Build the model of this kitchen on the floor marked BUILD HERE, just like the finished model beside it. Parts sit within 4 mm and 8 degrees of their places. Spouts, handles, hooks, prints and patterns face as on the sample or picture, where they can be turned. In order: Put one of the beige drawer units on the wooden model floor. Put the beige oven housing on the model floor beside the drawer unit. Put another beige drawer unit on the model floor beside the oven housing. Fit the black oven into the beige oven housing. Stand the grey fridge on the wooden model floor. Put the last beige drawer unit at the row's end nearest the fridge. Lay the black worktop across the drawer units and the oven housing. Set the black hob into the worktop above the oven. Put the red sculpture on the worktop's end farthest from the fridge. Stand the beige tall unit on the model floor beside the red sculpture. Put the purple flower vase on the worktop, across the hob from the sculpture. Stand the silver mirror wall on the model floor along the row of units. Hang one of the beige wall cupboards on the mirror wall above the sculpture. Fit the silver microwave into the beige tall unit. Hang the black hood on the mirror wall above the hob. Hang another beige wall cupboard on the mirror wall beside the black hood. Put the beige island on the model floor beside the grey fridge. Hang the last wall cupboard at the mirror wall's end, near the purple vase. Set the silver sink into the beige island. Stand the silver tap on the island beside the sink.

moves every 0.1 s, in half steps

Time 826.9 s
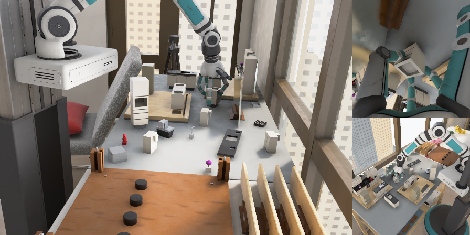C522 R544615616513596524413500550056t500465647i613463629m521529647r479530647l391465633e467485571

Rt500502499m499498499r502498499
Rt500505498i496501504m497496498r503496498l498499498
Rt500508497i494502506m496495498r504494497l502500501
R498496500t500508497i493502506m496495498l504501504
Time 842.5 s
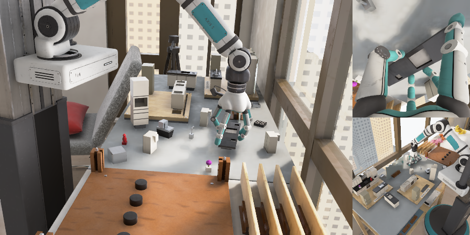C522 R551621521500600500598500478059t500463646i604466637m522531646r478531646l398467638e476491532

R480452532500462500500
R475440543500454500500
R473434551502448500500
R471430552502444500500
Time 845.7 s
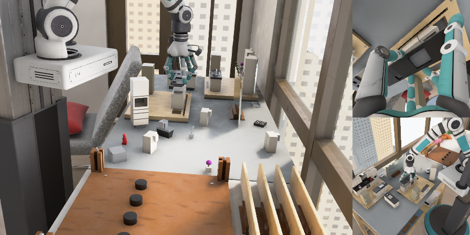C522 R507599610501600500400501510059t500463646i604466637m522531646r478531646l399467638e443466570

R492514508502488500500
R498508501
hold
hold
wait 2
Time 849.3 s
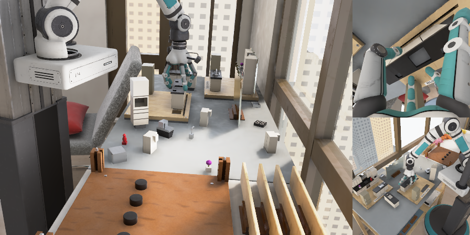C522 R506607611502600500400501507074t500455647i609464633m526536647r474536647l389464631e447469573

R498488500
R499480498
R497476497l498499498
R499476498
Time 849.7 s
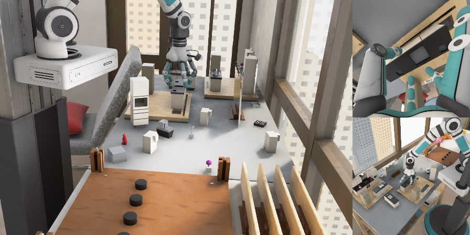C522 R506603611502600500400502507074t500455647i612464630m526536647r474536647l391465633e445468572

R498484500
Rl496499496
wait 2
Rt500499500
Rt500493502i497501503m504506502r496506502l501500500
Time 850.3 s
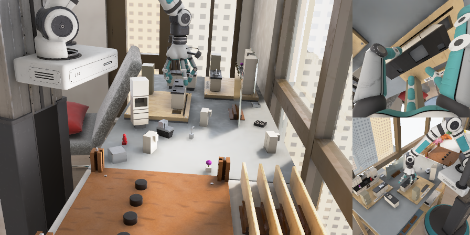C522 R506602611501600500400501507074t500455647i613464629m526536647r474536647l390465632e444467571

Rt500479504i488504510m512517504r487517504l509503507
Rt500466502i479507514m520528502r480528502l518506511
Rt500462498i476508515m522530499r478530499l519506511
Rt500475496m516522496r484522496l515505507
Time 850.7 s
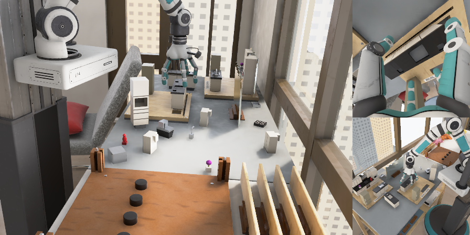C522 R506602611501600500400501507135t500423650i595469642m544561650r456561650l407470644e444467571

Rt500487497
Rl503501501
Rt500498499
hold
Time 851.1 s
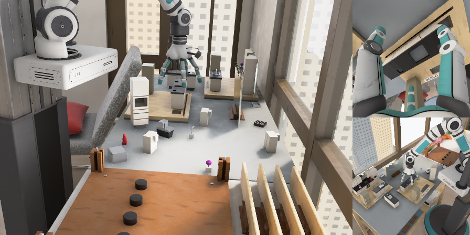C522 R506602611501600500400501507158t500410647i586472647m552572647r447572647l414472647e444467571

R499498498500502500500t500503500i498501500m499499500r501499500l502500500
R501492496500506500500t500506500i494502500m497496500r503496500l505502500
R505486495500512500500t500509500i492502500m495493500r505493500l508503500
R513474491500526500500t500510500i490503500m494492500r506492500l510503500
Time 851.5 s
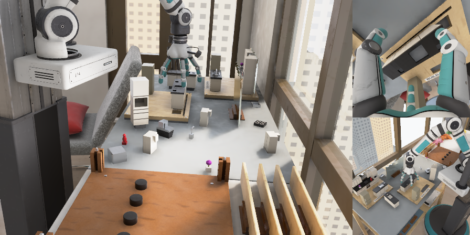C522 R507600611501600500401501512153t500416647i581474647m550568647r450568647l419474647e444467571

R517462488500538500500t500509500i490503500m494491500r506491500l510503500
R523452483500546500500t500507500i490503500m494491500r506491500l510503500
R527446482500552500500t500506500i490503500m494491500r506491500l510503500
R529444482502556500500t500505500i490503500m493491500r507491500l510503500
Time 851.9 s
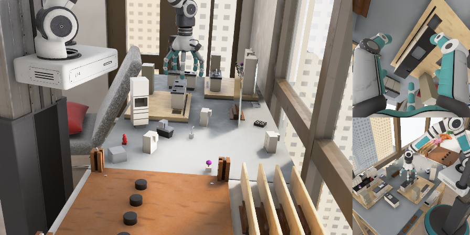C522 R512591608501600500410501544129t500426647i569478647m542558647r458558647l431478647e442465567

R527444482502558500500t500506500i490503500m493491500r507491500l511503500
R527444482500556500500t500507500i490503500m493491500r507491500l510503500
R527444482500556500500t500508500i490503500m493491500r507491500l511504500
R530444481500556500500t500508500i490504500m493491500r507491500l511504500
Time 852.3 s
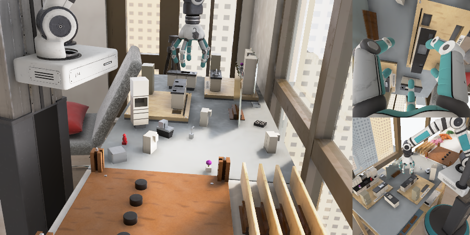C522 R519579604501600500437500578106t500434647i557481647m534547647r466548647l443481647e441463564

R530444481500556500500t500508500i489504500m493490500r507491500l511504500
R527444482500556500500t500509500i489504500m493490500r507490500l511504500
R527444482500556500500t500509500i489504500m493490500r507490500l511504500
R527444482500556500500t500509500i489504500m497495500r504494500l511503500
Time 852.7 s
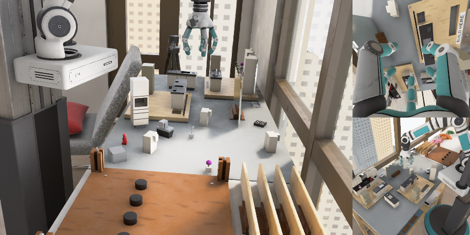C522 R525567600501600500475500597081t500444647i545486647m526537647r473537647l456486647e440462561

R528444480500556500500t500510500i494502500m497495500r503495500l505502500
R527444482500556500500t500511500i495501500m498497500r502497500l504501500
R529444482500556500500t500511500
R529444482502556500500t500503499i493502498m496495498r504495498l506502498
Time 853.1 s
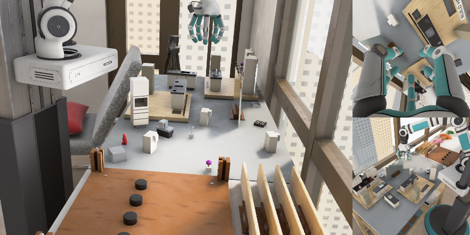C522 R532555596501600500517500598065t500457647i538488647m523532647r477532647l462488647e441462559

R527446482502556500500t500501500i499500500m499499500r501499500l501500500
R526450480500556500500t500501500i499500500l501500500
R528454480500556500500t500504500i502499500l498499500
R527464482500558500500l499500500
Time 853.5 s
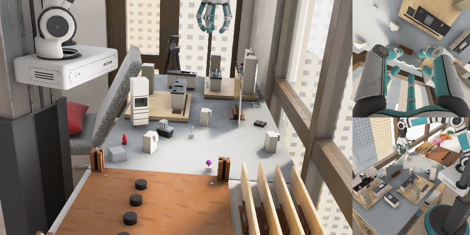C522 R539544592501600500557499582061t500459647i536488647m522531647r478531647l464488647e443463558

R527476482500558500500t500502500i501500500
R527488482500556500500
R527498482500556500500
R528510480500556500500
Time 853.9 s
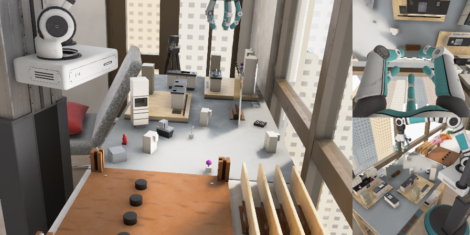C522 R545542589500600500586500551060t500461647i537488647m522531647r478531647l463488646e448466558

R528518480500556500500
R527524482500556498500
R527528482500556498500
R527530482500556498500
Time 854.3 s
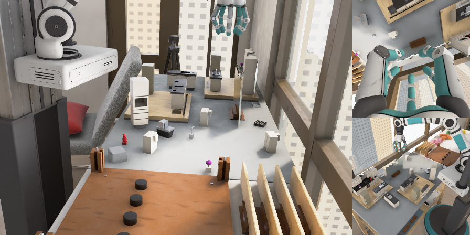C522 R552547585501600500599499511060t500461647i537488647m522531647r478531647l463488646e454469558

R527532482500556500500
R527530482500556500500
R528530480500556500500
R528530480500556498500
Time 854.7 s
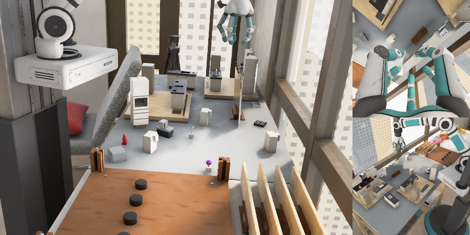C522 R559554581500600500595500468060t500461647i537488647m522531647r478531647l463488646e460474558

R525530481500556498500
R527530482500558498500
R527532482500558500500
R527530482500556500500
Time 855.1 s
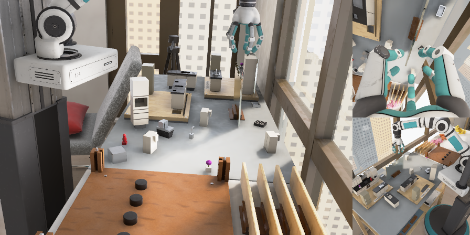C522 R565562577500600500573500431060t500461647i537488647m522531647r478531647l463488646e467480557

R527530482500556500500
R527530482500556498500
R527530482500556498500
R526530480500556500500
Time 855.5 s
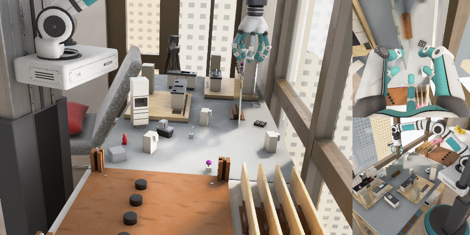C522 R572569573500600500538500407060t500461647i537488647m522531647r478531647l463488646e473487556

R528532480500556500500
R527532482500556498500
R527530482500556498500
R527530482500556498500
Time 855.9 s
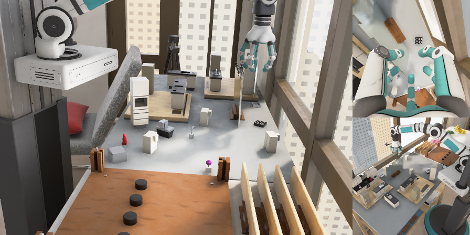C522 R578576569500600500496500400060t500461647i537488647m522531647r478531647l463488646e479495555

R527536482500556500500
R527546482500556500500
R525560481500554500500
R518578486500540498500
